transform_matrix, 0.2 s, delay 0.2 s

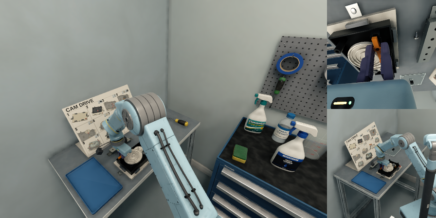R 598 163 71, 0 -1 -100, 88 48 0, 13. Base. Camera 23 151 683, 79 -31 -53, -37 -93 0
matrix: -0.477 0.879 0.000 0.598 0.879 0.477 -0.006 0.163 -0.005 -0.003 -1.000 0.071; gripper: 0.013
base: 0.000 0.000 0.000

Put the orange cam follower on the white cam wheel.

matrix: -0.475 0.880 0.000 0.598 0.880 0.475 -0.006 0.163 -0.005 -0.003 -1.000 0.064; gripper: 0.000
